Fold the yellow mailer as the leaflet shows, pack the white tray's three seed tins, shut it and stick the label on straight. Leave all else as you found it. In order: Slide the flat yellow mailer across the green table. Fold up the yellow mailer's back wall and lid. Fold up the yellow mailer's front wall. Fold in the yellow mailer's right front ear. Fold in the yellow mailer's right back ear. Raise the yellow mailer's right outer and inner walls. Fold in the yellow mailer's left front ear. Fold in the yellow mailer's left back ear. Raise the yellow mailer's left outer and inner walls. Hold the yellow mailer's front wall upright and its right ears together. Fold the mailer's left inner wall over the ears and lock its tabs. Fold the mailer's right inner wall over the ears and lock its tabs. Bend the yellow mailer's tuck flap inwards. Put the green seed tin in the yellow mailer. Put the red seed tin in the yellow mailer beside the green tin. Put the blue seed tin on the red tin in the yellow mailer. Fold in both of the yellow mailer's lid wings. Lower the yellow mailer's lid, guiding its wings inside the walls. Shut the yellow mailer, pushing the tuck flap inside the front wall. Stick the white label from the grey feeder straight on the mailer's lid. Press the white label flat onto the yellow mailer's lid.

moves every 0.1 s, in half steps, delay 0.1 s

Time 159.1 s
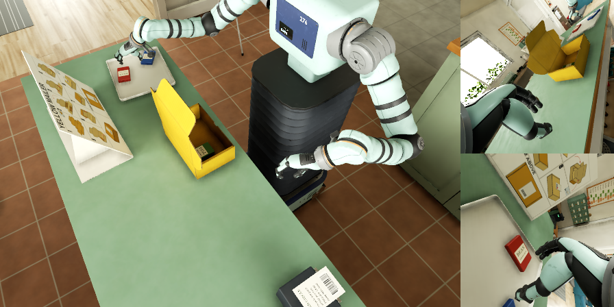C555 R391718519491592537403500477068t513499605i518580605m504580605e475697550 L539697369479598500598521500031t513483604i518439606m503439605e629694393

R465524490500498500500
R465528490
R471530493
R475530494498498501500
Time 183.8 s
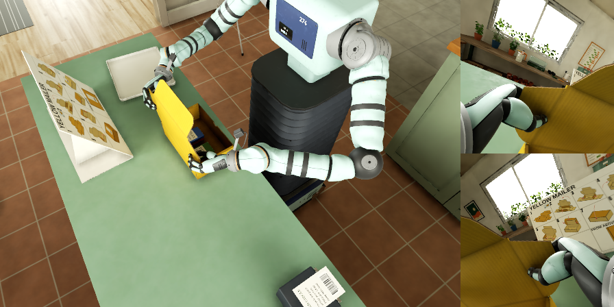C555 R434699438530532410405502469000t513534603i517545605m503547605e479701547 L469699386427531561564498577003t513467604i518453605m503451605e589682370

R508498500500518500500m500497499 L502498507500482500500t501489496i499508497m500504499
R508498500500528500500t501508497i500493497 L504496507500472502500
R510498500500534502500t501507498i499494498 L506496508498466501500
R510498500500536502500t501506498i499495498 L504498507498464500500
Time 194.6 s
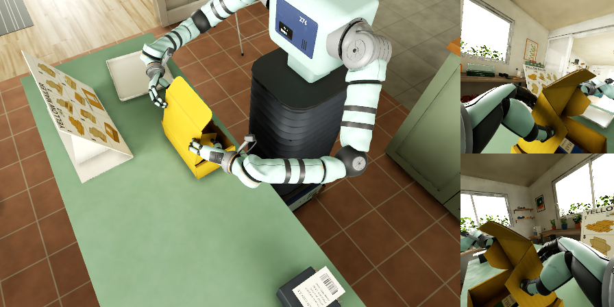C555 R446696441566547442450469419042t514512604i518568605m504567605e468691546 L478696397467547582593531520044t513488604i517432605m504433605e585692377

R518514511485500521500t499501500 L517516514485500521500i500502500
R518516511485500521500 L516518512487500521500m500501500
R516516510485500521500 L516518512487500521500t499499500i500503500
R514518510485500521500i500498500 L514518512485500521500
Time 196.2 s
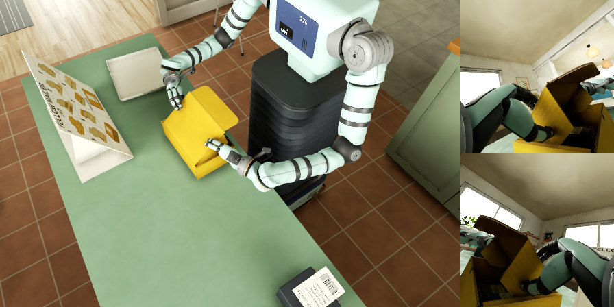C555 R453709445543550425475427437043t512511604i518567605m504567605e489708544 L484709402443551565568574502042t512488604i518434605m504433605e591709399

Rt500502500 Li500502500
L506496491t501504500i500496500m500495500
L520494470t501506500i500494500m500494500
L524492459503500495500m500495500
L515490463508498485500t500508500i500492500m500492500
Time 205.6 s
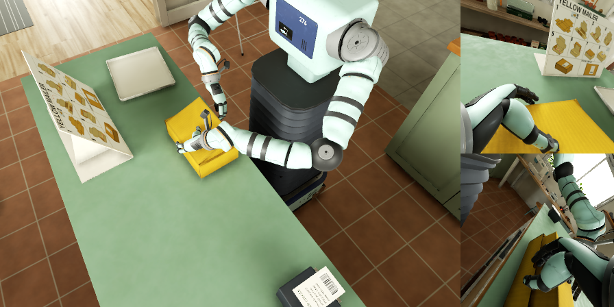C555 R487714444494599490540493408027t513520605i518558606m503560606e466691539 L460715416470553580576462553074t510505604i518418605m504419605e563677373

R487482538486506490500 L506504501491500510500t495496500
R475482545482506488500 L503504503493500511500
R464480547479508487500e529496583 L503504503493500511500t496497500
R457478549475508484500e535494585 L504506501491500510500t497496500
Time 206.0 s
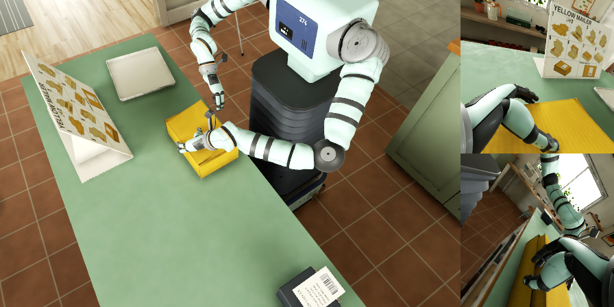C555 R483710452501598478534479408026t513520605i518558606m503559606e470690555 L461716417466554577578470555073t510504604i518418605m504419605e565680374

R460482546477508484500 L504506501491500510500
R466486537482508488500 L504506501494500509500t498496501
R475488527486506490500 L502504500494500509500
R483492519489504493500 L502504500494500509500t499497501
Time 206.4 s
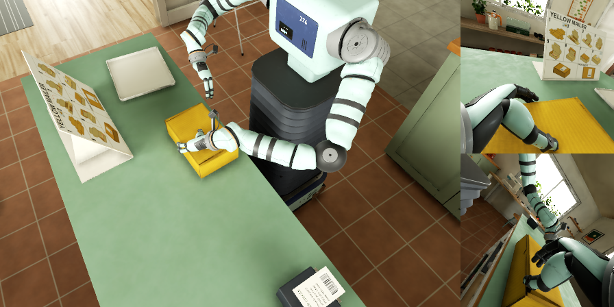C555 R475707461509592463526462411026t513520605i518558606m503559606e476688568 L461717417463556574580478556072t510503604i518418605m504419605e567683375

R491494510 L501504502496500509500
L501504502494500509500
R501498502500500500500 L501504502494500507500t498497500
L503506503494498507500
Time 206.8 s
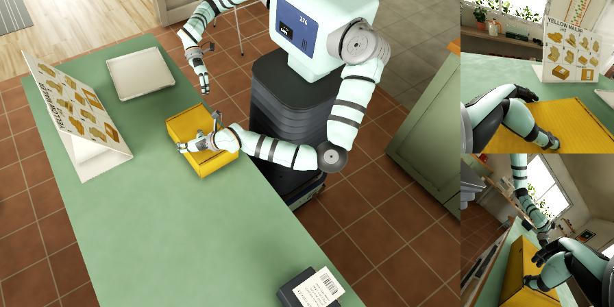C555 R473706463511591460524458412026t513520605i518558606m503559606e477687570 L461718417460557572581484557072t513503605i518418605m504419605e568685376

R502498500 Lt497497500
hold
L500500502500500502500
Lt495497500
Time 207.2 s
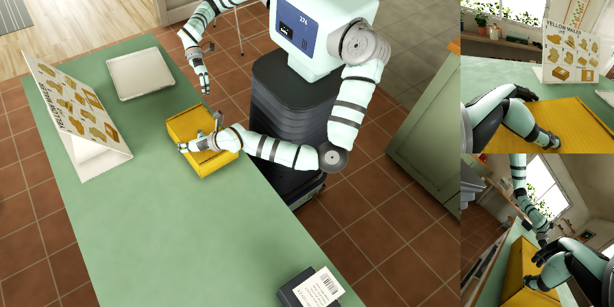C555 R473706463511591460524458412026t513520605i518558606m503559606e477687570 L461719417459557571581487557072t514503605i518418605m504419605e569686377

hold
L500500500t495499500i500498500m500498500
L499496498503500495500t495505499i500494500m500493500
L496488493507500487500t495506499i500494500m500493500
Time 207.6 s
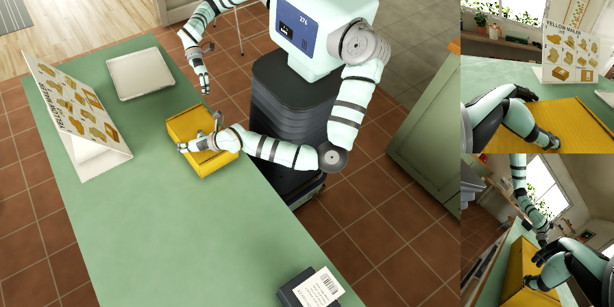C555 R473706463511591460524458412026t513520605i518558606m503559606e477687570 L461718417460556572581484557075t512504604i518416605m504416605e568685376

L502476484507500487500t497507498i500496499
L511466478506502491500t502503500
R502496500 L519460472503504495500t503501500
R500496502t500498500i500502500m500502500 L524458469499506496500t503493501i500501500m500503500
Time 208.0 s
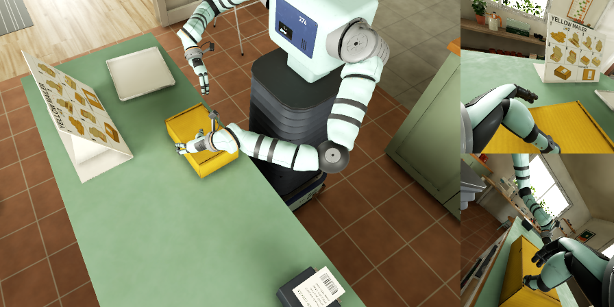C555 R473706463511591460524458412026t513520605i518558606m503559606e477687570 L463712412465556575580476555081t511510603i518415605m504411605e568677371

R496496501504500501500t500492500i500508500m500507500 L530460468494510501500t502488501i500506500m500508500
R489494502506500501500t500489500i500511500m500510500 L535464467486516505500t501485501i500509500m500512500
R485492505506500501500 L539468468480524507500t500487500i500507499m500512500
R480490506508500502500 L541474473475530508500t500495500i500508499m500512500
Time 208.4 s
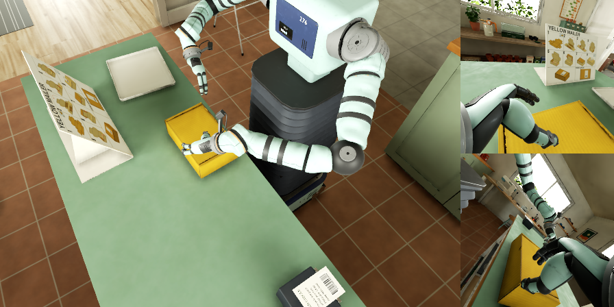C555 R470705464511592463524461411044t513511605i518568606m503568606e474685570 L470705405473563573587483547060t513495605i518424606m504423605e574667364

R476490507510500502500 L545480476471536509500t500496500i500502499m500505500
R474490506512500503500 L546486478467540510500i500504500m500504500
R471490508511502505500 L546490480464542512500t500495500i500501500m499500500
R471488508511502505500 L547490483464544512500t500491500i500504501m500502500
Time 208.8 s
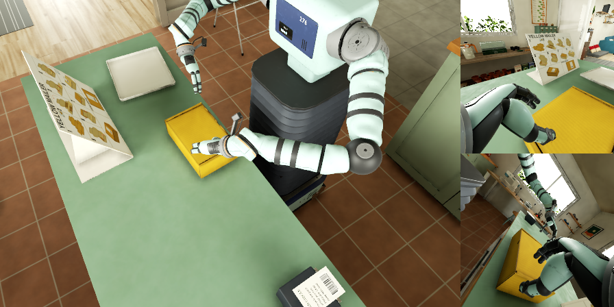C555 R464704465508595470525469408048t513509605i518570606m503569606e469680569 L480703399486578561597500522050t513491605i518428605m503429605e581661361

R471488508514500503500 L547488483464544512500t500499500i500502500m500501500
R471490508512500503500 L548490481464544512500t500502500
R470490507511500505500 L548490481462544511500
R471488508513500505500 L548490481462544511500
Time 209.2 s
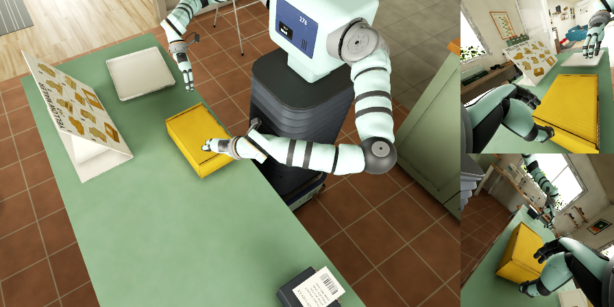C555 R457702467506598479525479406048t513509605i518570606m503569606e465674567 L491701394495592540599511488047t512490605i518430605m503430605e587657359

R471488508514500503500 L549490483464544512500
R470488507512502503500 L549492483464544512500
R471490508511502505500 L550492481462544511500
R474490506511500505500 L545492482465540510500
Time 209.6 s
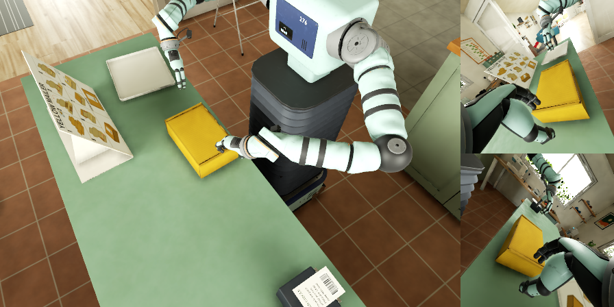C555 R450700469503599489525488404048t513509605i518570606m503569606e460669565 L501700389495599514587511453048t512491605i518430605m503430605e595653359

R485492505 L529496491480524506500
R497496503502500500500 L511498498493508502500
hold
hold
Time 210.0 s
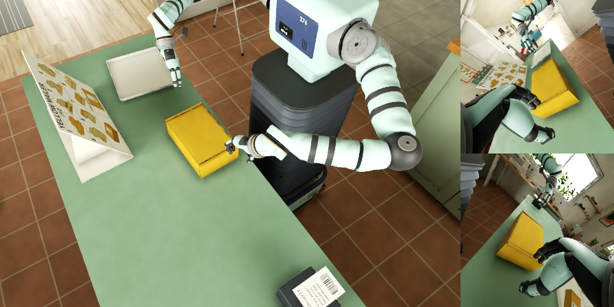C555 R448700469502600492525492404048t513509605i518570606m503569606e459667564 L505700387492600505581509443048t512491605i518430605m503430605e598652359

hold
R502496500 L502496500
B496500498
B483499493
R505496503 L505496503500500500500 B469497488
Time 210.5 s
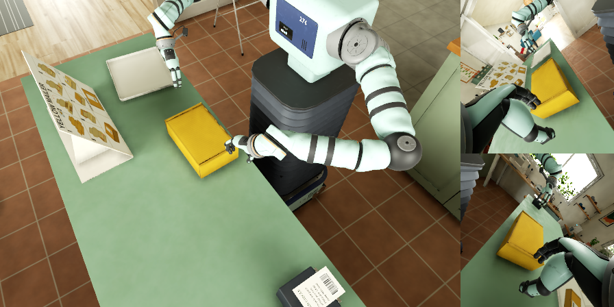C555 R449700471503600492524492403048t513509605i518570606m503569606e463667567 L505700388493600505581509442048t512491605i518430605m503430605e599652360

B462497486
B465497487
B476498491
hold
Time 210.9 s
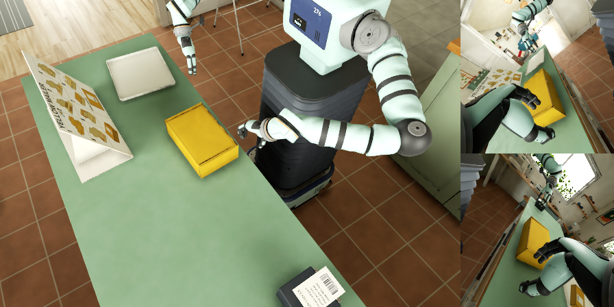C555 R463698488501600491521491403048t513509605i518570606m503569606e476667579 L516698403492600504579509439048t512491605i518430605m503430605e605652368

hold
hold
hold
hold
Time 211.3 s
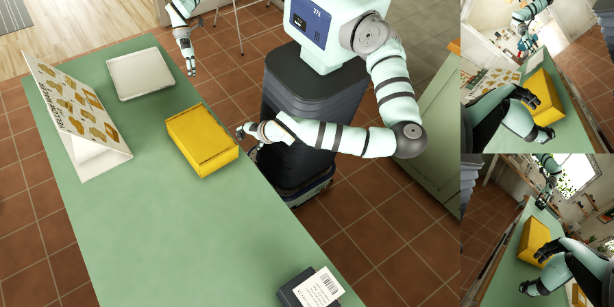C555 R459700485502600492521492403048t513509605i518570606m503569606e476667579 L512701400494600506579509439048t512491605i518430605m503430605e605652368

hold
hold
hold
hold
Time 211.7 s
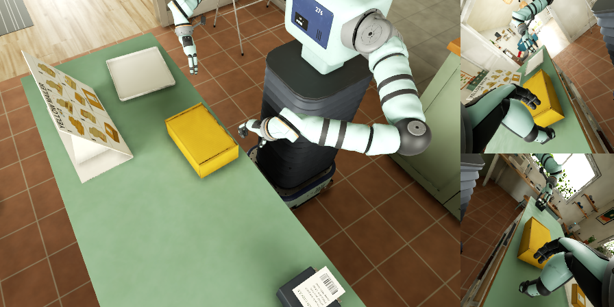C555 R461699486502600492521492403048t513509605i518570606m503569606e477667579 L514699401493600505579509439048t512491605i518430605m503430605e605652368

hold
R497496495 L534498463500486508500t500496500i500504500m500505500
R495496488 L565498425501470515500t500495500i500505500
R495494485500498500500 L575500411500466516500i500505500m500505500
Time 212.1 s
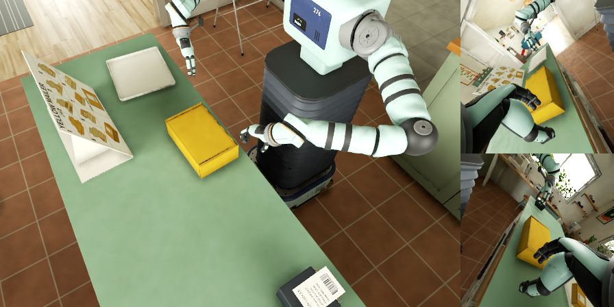C555 R459700484502600492521492403048t513509605i518570606m503569606e476668578 L520700392487599505584513448043t513488605i518433605m503433605e616648369

R492496484 L571502408500466516500t500496500i500505500m500505500
R486498482500498500500 L570504408501464515500t500496500i500505500m500505500
R485498484 L567502411501464515500t500499500i500501500m500501500
R487498485 L567502411500466516500t500494499i500504499m500502499
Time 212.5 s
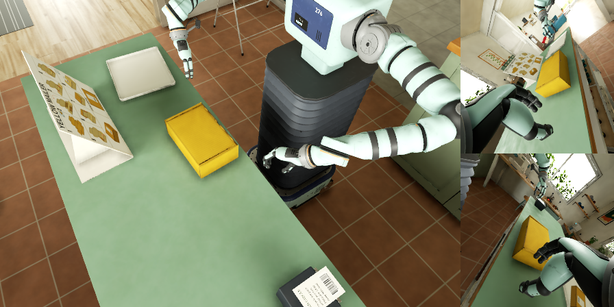C555 R457700480503600492522492403048t513509605i518570606m503569606e474668573 L535701372475597500593525472034t513484605i518438605m504438605e634638375

R487498485500498502500 L569502412500466516500t500499500i500501500m500501500
R489498485 L571502412500466516500t500495499i500504499m500503499e566538534
R491496486 L573502411500464516500t500501500i500499500m500501500e566562541
R489496485 L573502409501464515500
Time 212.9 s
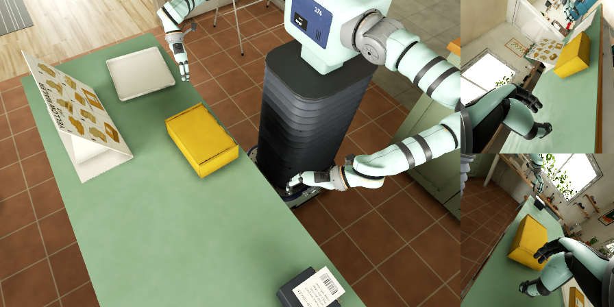C555 R454700477502600492523492403048t513509605i518570606m503569606e472668568 L550701352463593493593537497028t513481604i518441605m504440605e648644383

R487498485500498500500 L571504410499464514500i500498501
R487496485 L569502412498464516500
R487498485 L568502414500464516500
R487498485 L568504414500464516500
